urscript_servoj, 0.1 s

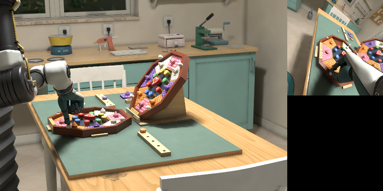R joints -37 16 127 4 -53 13, 257 -278 850, 1 -1 -100, 100 -2 1, 0, tips 13 41 124, 23 47 125, 6 44 69, -10 40 61, -21 40 56. Torso joints 446. Base. Camera -1301 -821 1331, 96 17 -24, 17 -99 -2
servoj([-0.6423, 0.2825, 2.2247, 0.0759, -0.9224, 0.2351])
rq_move(255)
set_thumb([0.013, 0.041, 0.124])
set_index([0.023, 0.047, 0.125])
set_middle([0.006, 0.044, 0.069])
set_ring([-0.010, 0.040, 0.061])
set_little([-0.021, 0.040, 0.056])
set_torso([0.446])
set_base([0.000, 0.000, 0.0000])

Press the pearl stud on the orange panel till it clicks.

servoj([-0.6392, 0.2890, 2.2231, 0.0805, -0.9227, 0.2394])
set_thumb([0.017, 0.055, 0.119])
set_index([0.020, 0.036, 0.119])
set_middle([0.006, 0.044, 0.067])
set_ring([-0.010, 0.040, 0.059])
set_little([-0.020, 0.040, 0.055])
